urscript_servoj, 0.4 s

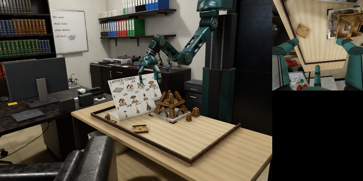R joints 5 44 83 -15 -94 -154, 618 -65 314, -3 8 -100, -81 58 8, 118, tips 0 -68 153, 58 34 153, -58 34 152. Torso joints 768. Base. Camera 1535 806 594, -64 -72 -26, -74 68 -4
servoj([0.0870, 0.7616, 1.4559, -0.2701, -1.6460, -2.6867])
rq_move(51)
set_thumb([0.000, -0.068, 0.153])
set_index([0.058, 0.034, 0.153])
set_middle([-0.058, 0.034, 0.152])
set_torso([0.768])
set_base([0.000, 0.000, 0.0000])

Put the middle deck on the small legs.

servoj([0.0433, 1.0064, 0.9711, -0.3626, -1.4332, -2.5884])
set_thumb([0.000, -0.067, 0.152])
set_base([0.000, 0.000, -0.0002])
